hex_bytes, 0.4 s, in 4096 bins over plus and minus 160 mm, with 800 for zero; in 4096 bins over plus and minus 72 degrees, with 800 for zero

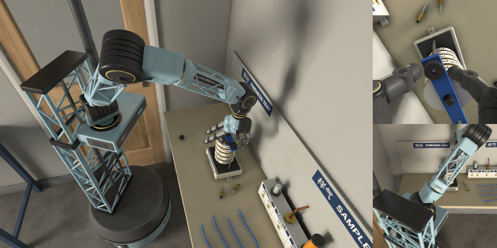R 202 827 687, 0 100 0, -97 0 22, 38, tips 0 -32 176, 30 125 157, 0 30 178, -30 125 156. Base. Camera 1093, -1 71 70, 100 2 0

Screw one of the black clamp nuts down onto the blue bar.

800800800800800800D568008277F48008008008007C7800800800800800800800
